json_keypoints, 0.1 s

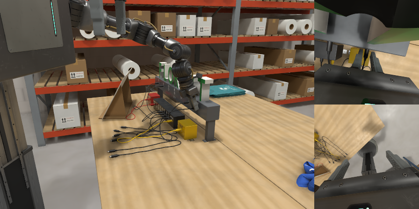R 380 -76 534, 0 0 -100, 0 -100 0, 110. L 550 512 163, 32 18 -93, 50 -87 0, 23. Base. Camera 580 -557 530, -19 93 -32, 98 20 -1
{"right": {"points": [380.3, -75.7, 653.6, 380.2, -10.8, 533.6, 380.2, -140.8, 533.6]}, "left": {"points": [512.2, 490.0, 275.0, 560.8, 493.0, 163.2, 539.4, 530.1, 163.1]}, "base": [0.0, 0.0, 0.000]}

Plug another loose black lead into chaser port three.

{"right": {"points": [379.7, -76.4, 653.7, 379.8, -11.4, 533.7, 379.7, -141.4, 533.7]}, "left": {"points": [510.2, 489.1, 280.7, 559.0, 492.1, 169.0, 537.7, 529.3, 168.9]}}
